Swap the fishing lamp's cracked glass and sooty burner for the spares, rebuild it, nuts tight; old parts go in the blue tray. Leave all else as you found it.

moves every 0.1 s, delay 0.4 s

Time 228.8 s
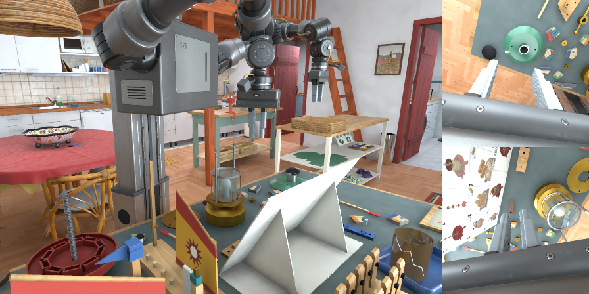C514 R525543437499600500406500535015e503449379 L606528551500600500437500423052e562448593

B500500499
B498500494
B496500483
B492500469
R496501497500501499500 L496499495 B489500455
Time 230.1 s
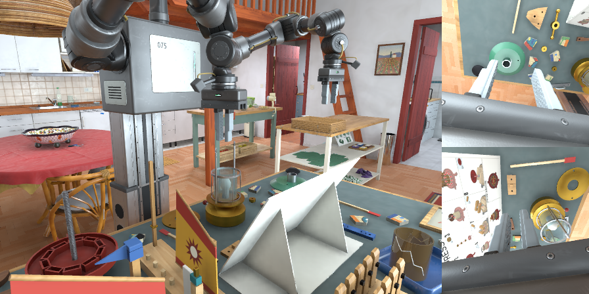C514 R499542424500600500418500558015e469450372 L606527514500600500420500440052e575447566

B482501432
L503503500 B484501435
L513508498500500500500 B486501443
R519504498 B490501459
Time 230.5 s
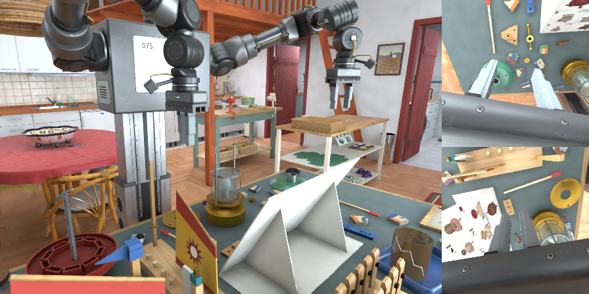C514 R475543417500600500434500575015e433450374 L600528480500600500408500460052e581447538

L518511500 B494501474
B497501486
R496500499 L496497500 B496501499
B489500514
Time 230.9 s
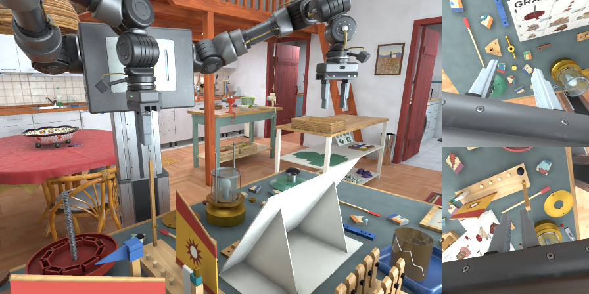C514 R452543416500600500449500586015e407451385 L587527455501600500402501479052e581449511

B478500532
R503501502500499500500 L502501503 B467499548
L506503507 B457498562
R505499507 L504502508499499501500 B450497573
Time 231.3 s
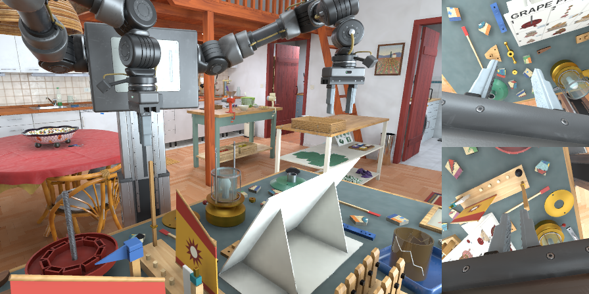C514 R452543417499600500451500587015e404451386 L587528454500600500402500480052e581449509

L499500505 B447496576
R489499499 B447496576
B449496571
B453497563
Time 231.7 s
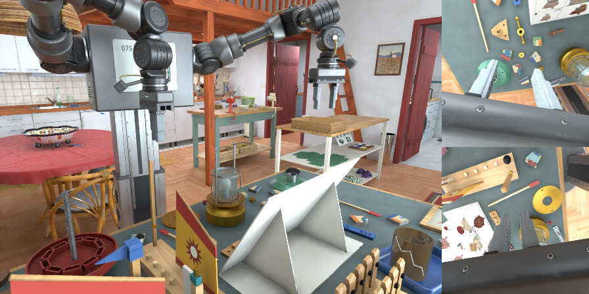C514 R459543434499600500439499579015e413451395 L589528489500600500406500467052e574449538

B461498552
B473499539
R504505486 L503503485 B485499525
L511506494
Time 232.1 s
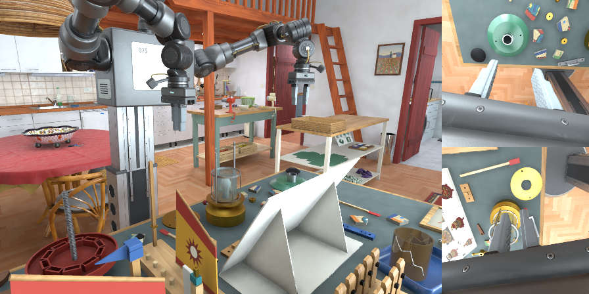C514 R466542465499600499423500564015e422450410 L581529547499600499415499447052e554447589

R515502505 L515510504500500502500
hold
L512509507
hold
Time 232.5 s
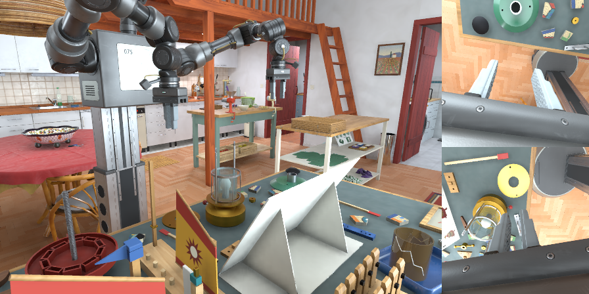C514 R460542472501600501417500556015e428450421 L565525564502600500420502439052e538447615

hold
hold
hold
hold
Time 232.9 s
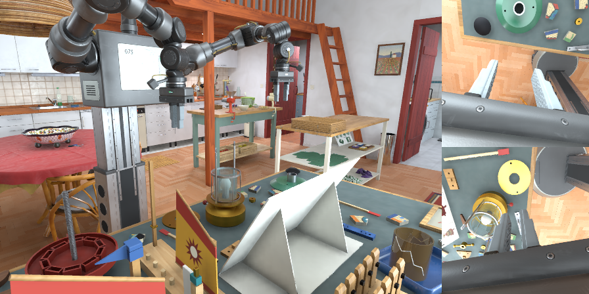C514 R465543476499600499417500556015e432450425 L571529568499600500420499440052e539448614

hold
hold
R508506503 L508506502
R506513501 L504504500
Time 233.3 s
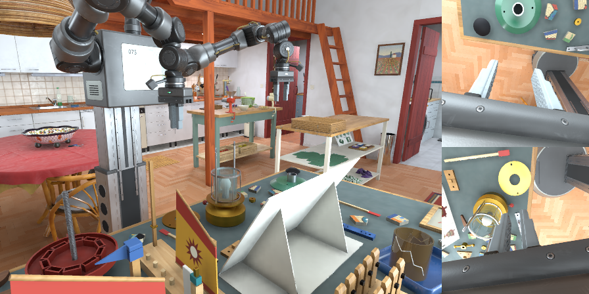C514 R462542473500600500417500556015e429450422 L569527565501600500420501440052e538447614

R500531498
R496547496
R495559497
R500562499e531546518
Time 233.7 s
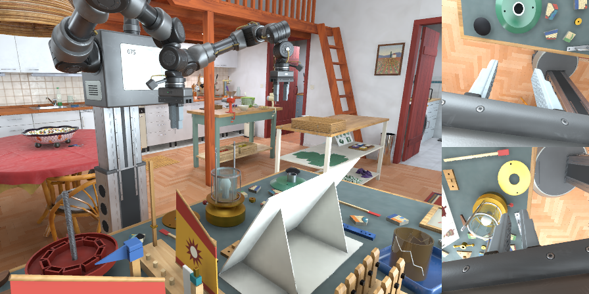C514 R464543475499600500417500556015e430450423 L571528567500600500420500440052e538448615

R503564501500499500500e527546517 L502503499
R504565502e524548518 L503504501
R502565500e521551519
R499564498e517551519
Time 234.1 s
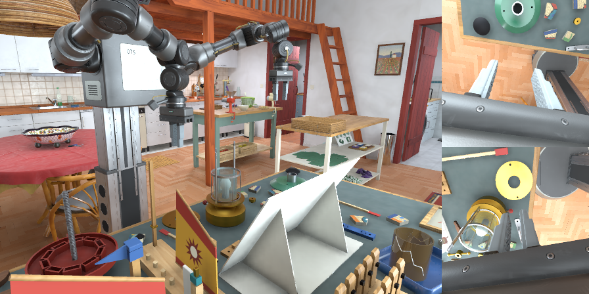C514 R463561474500600500417500556015e435463422 L568527566501600500420501440052e538447615

R497563497e514550520
R497561498e512546521
R499552499
R501539500
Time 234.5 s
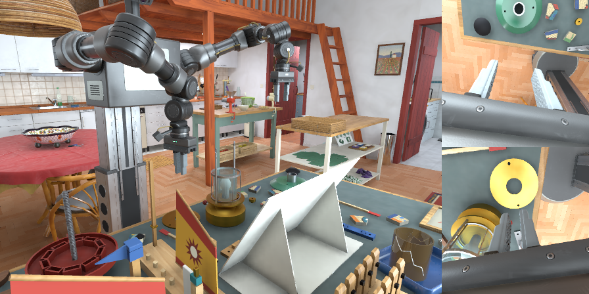C514 R465586475499600500417499556015e440482424 L570528567500600500420500440052e538447615

R501522500
R499510499
R499502498
hold
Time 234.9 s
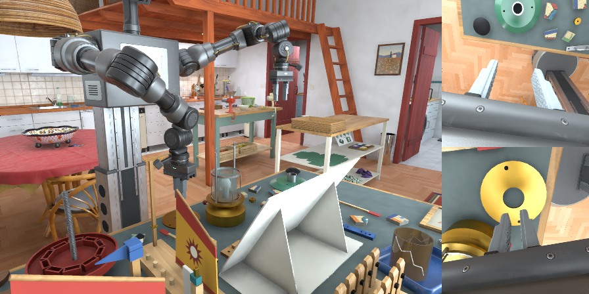C514 R464607475499600500417499556015e441500427 L569527566500600500420500440052e538447615

hold
hold
hold
R501501499
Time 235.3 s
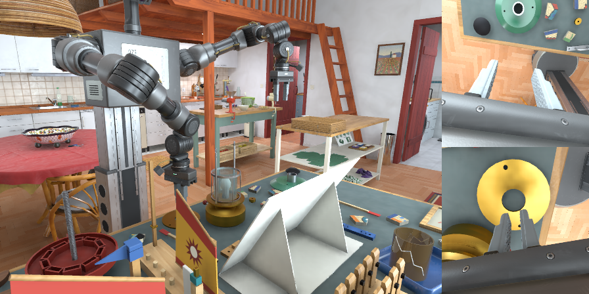C514 R465611475499600500417500556015e440505428 L569527566500600500420500440052e538447615

R501501498
hold
hold
hold
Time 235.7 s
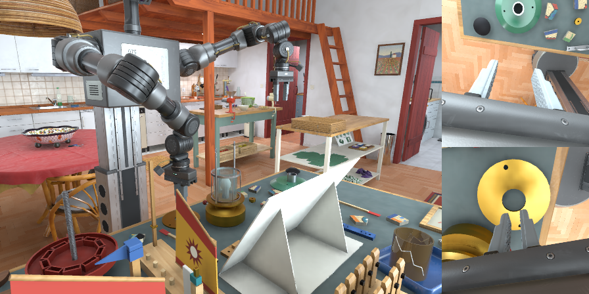C514 R465611475499600500417500556015e440505428 L570528566500600500420500440052e538447615

hold
R498513497
R497525495500501499500
R496535496
R498535497e500533516
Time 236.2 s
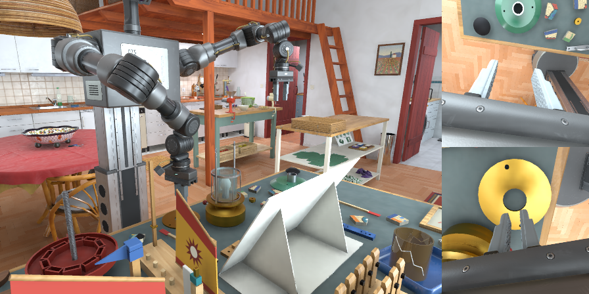C514 R465611475499600500417500556015e440505428 L569527566500600500420500440052e538447615

R499528499
R499517499500500500515
hold
hold
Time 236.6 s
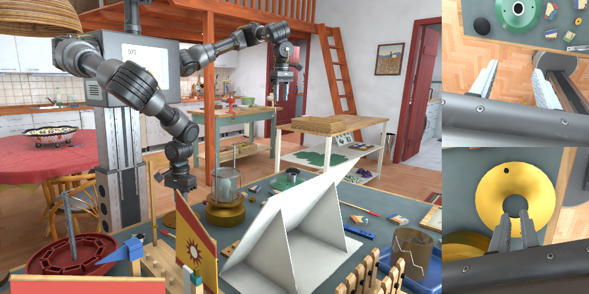C514 R465618474500600500418500557015e439510428 L569527566500600500420500440052e538447615

hold
hold
hold
hold
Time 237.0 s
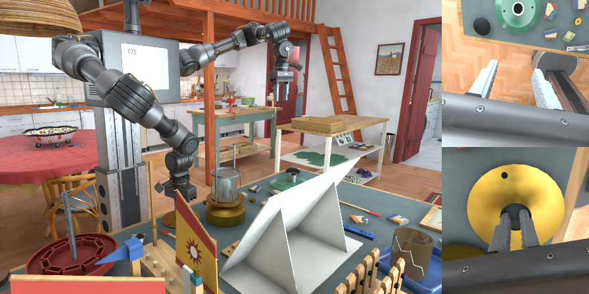C514 R464625474500600500418500557021e437517430 L569527566500600500420500440052e538447615

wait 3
R499501499
hold
hold
R499493499
R499483499
R499467499
R499455499
R499446498e515458500
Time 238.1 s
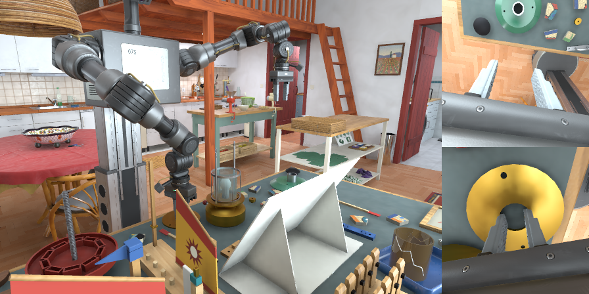C514 R464625474500600500418500557027e437517430 L569527566500600500420500440052e538447615

R499442498e515454501
R500441499e516451505
R502442499
R504441498
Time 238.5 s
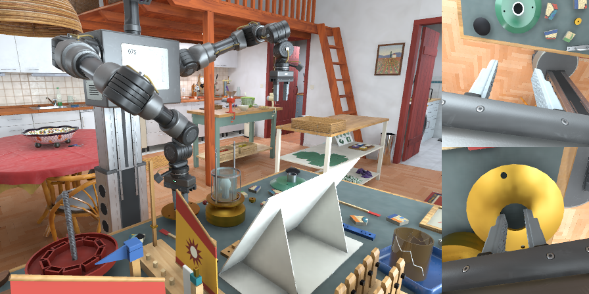C514 R464614474500600500418500557027e437510426 L570527566500600500420500440052e538447615

R506442498
R511442499
R515444500e513451519
R520446500e514445525
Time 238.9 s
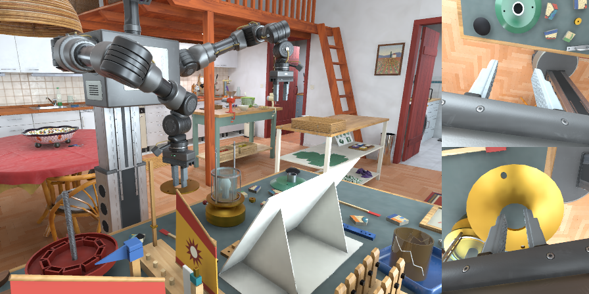C514 R465591474501600500418501557027e438493423 L569527566500600500420500440052e538447615

R526447500e514443530
R533452501e516452534
R540459502e519464538
R547470501
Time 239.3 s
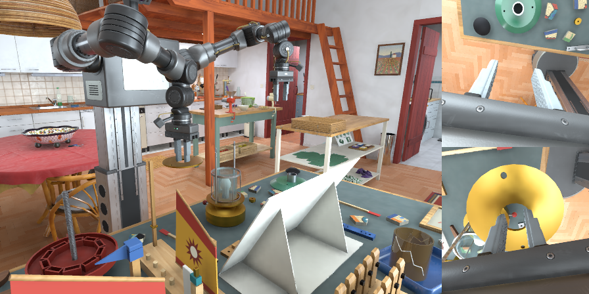C514 R469569474500600500418500557027e438475422 L569527566500600500420500440052e538447615

R553481501
R552500501
R546515501
R528526501500499499500
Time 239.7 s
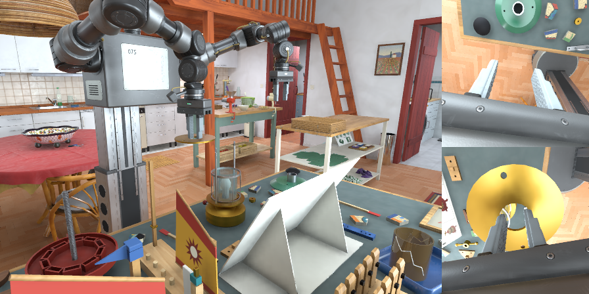C514 R481550475500600500417500556027e439457429 L569527566500600500420500440052e538447615

R512526499
R501518498
R497509498
hold
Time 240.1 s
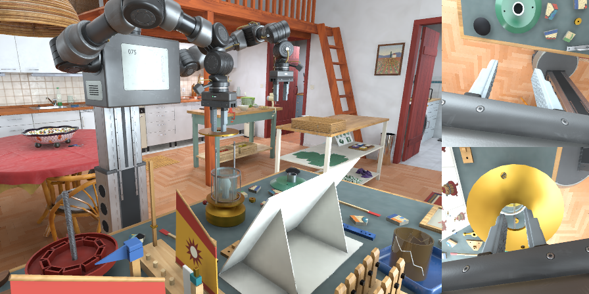C514 R500547475499600500418499557027e448457440 L570528566500600500420500440052e538447615

R498501499
hold
hold
hold
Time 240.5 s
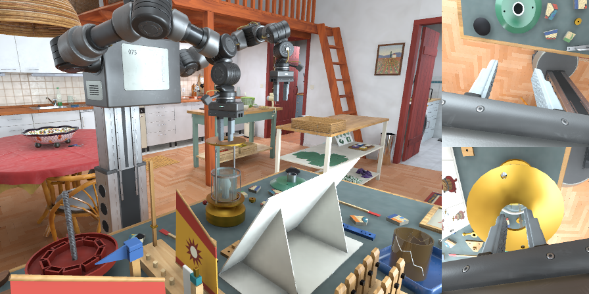C514 R504554475500600500417500556027e450462442 L569527566500600500420500440052e538447615

hold
hold
L498500498
hold
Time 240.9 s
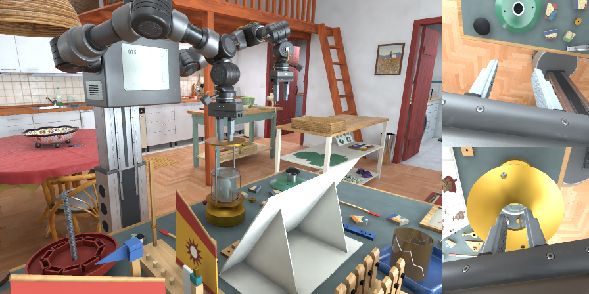C514 R504554476500600500417500556027e450462442 L570528566500600500420500440052e538447615

hold
R499506499
R499511499
R499514499
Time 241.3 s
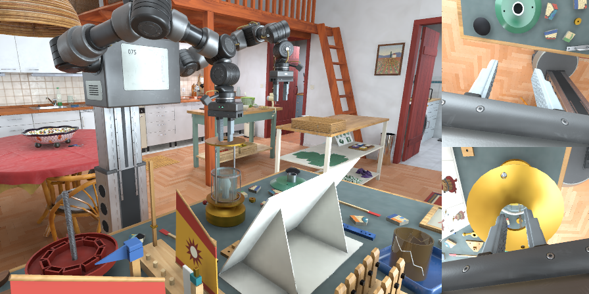C514 R504554475500600500417500556027e450462442 L569527566500600500420500440052e538447615

R499512499500501500500
R499507499
hold
R498501499
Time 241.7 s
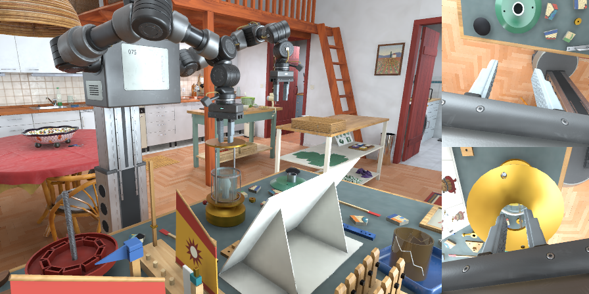C514 R504556476500600500417500556027e451464442 L570528566500600500420500440052e538447615

hold
hold
hold
R498501498
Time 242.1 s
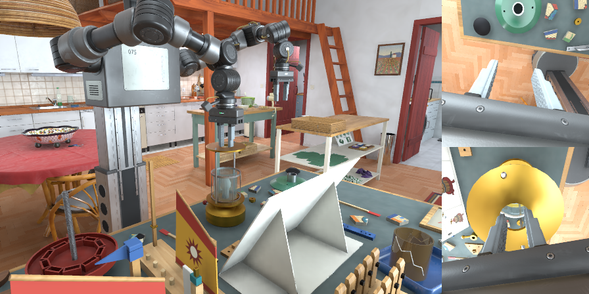C514 R504559476500600500418500557027e452466443 L570527566500600500420500440052e538447615

R498503498
R498505498
R498506498
R499506498
R499504499
hold
R498501499
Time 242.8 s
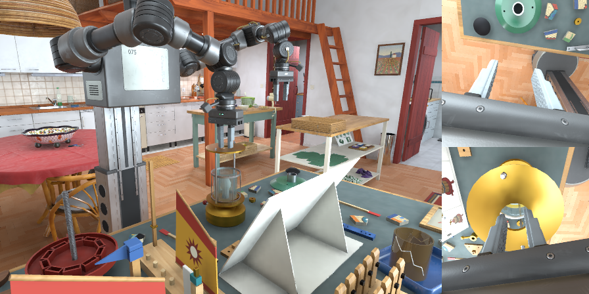C514 R504560476500600500418500557027e452467443 L570527566500600500420500440052e538447615

hold
hold
R498502499
R498510499
R498520499
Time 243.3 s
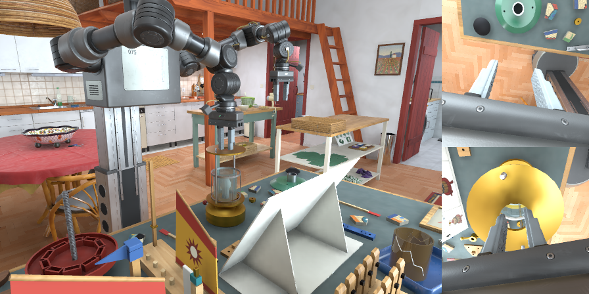C514 R504562476500600500418500557027e452468443 L570528566500600500420500440052e538447615

R499529499
R499533499e514522522
R499532499e514520524
R498527499
R498520499
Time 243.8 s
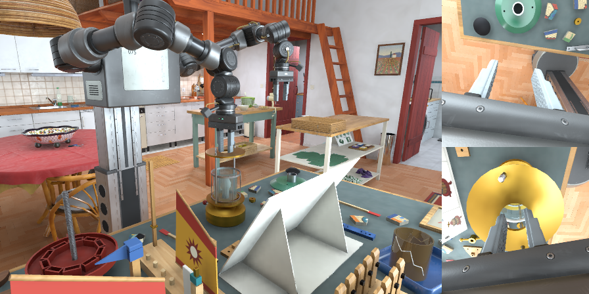C514 R504565476500600500418500557027e452470443 L569527566500600500420500440052e538447615

R498513499
hold
hold
hold
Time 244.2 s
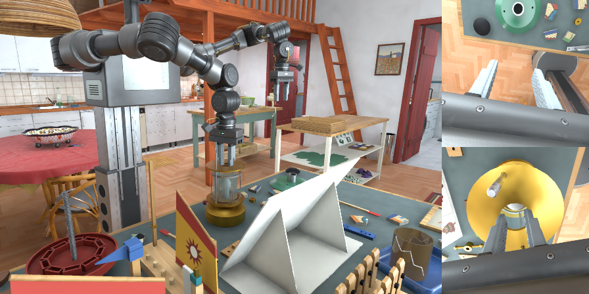C514 R504577476500600500418500557027e454478444 L570527566500600500420500440052e538447615

hold
hold
R498501498
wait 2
R498501498500500500489 L501503496500490500500
R498499498 L504509493500478500508
R499488498 L509524489500461500500
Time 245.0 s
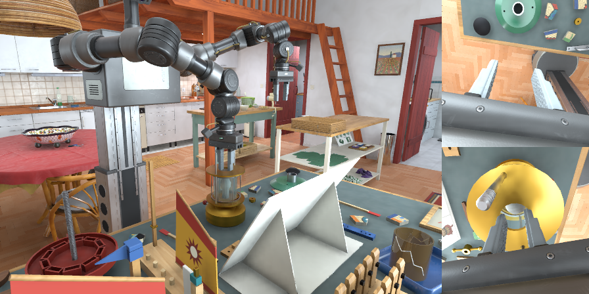C514 R504580476500600500418500557027e454480444 L570528566500600500420500440052e538447615

R499474499 L513539486500448499500
R499457499 L515552484500441499500
R498447499 L515559485500440500500e514537488
R497446497 L514561486500444500500
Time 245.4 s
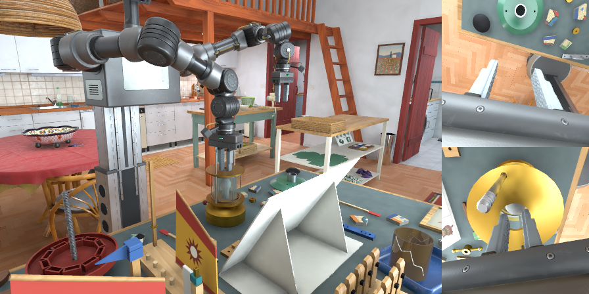C514 R504579475500600500418500557015e454480444 L571529565500600500432500426058e539448614

R493451493e499463514 L512563487500447499500
R482461482 L510562487499453499500
R471468469 L509564489499457499500
R462476459 L509563491500464499500
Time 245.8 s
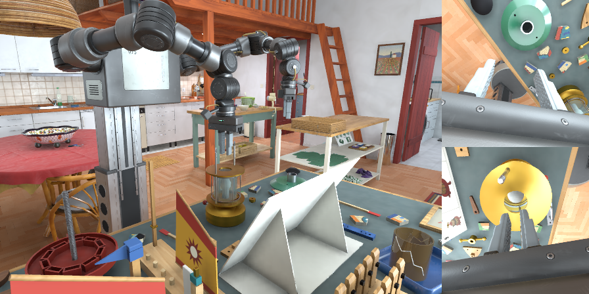C514 R504562475501600500418501557016e452470442 L577549560500600501502501400060e544458606

R459479455 L507564491500469499500
R457482454 L505563492500475499500
R457483454e469482478 L503563494499481499500e500545484
R457484455e468482481 L502553497499488499500
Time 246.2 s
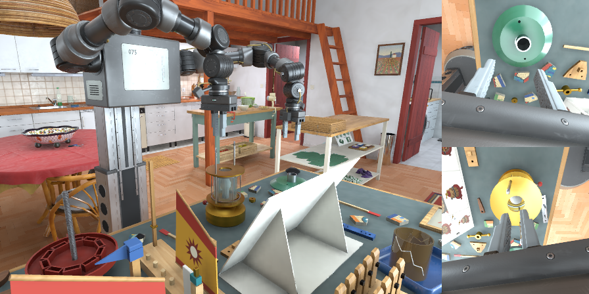C514 R497547468501600500418501557016e445457436 L581573556500600500559500420060e548473599

R457485455e467484482 L500541499
R456485454e465486483 L499522499500498500500
R456486453e466488486
R456487453e465487489
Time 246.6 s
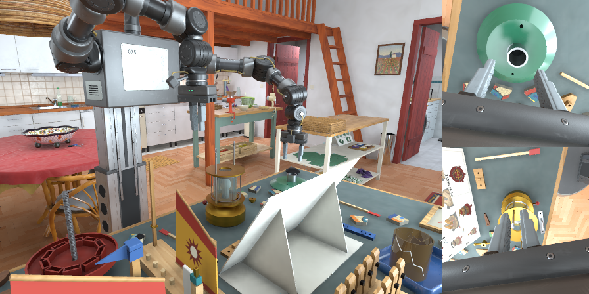C514 R481540451501600500418501557016e428451421 L584597553500600501581500442060e549489590

R457488453e466481495
R457489454e466481497 L498501499
R457489454e466486497
R457490454e466492496
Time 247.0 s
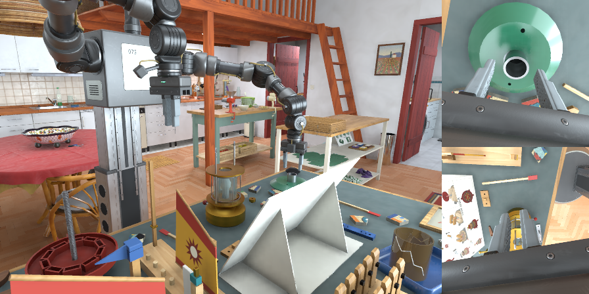C514 R464534434501600500418500557016e408447410 L584605553500600501583500445060e549496586

R457491452e467494498
R456493452
R456494452
R456496453
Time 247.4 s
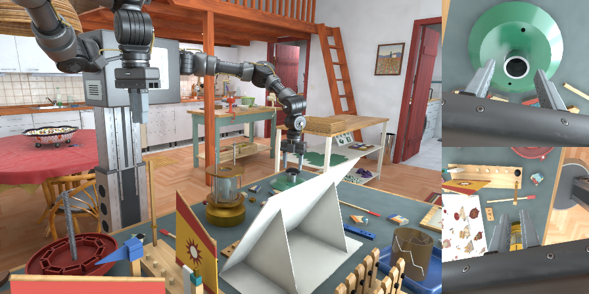C514 R447529418500600500417500557016e387443405 L584605553500600500583500444060e549496586

R458499454
R465506462e486500501
R476510472
R488509484
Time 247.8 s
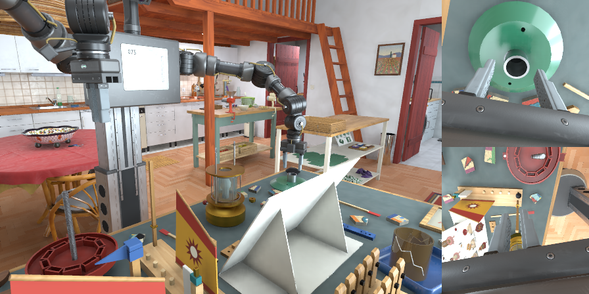C514 R430526400501600501418500557016e369445402 L584605553500600500583500444060e549497586

hold
hold
hold
hold
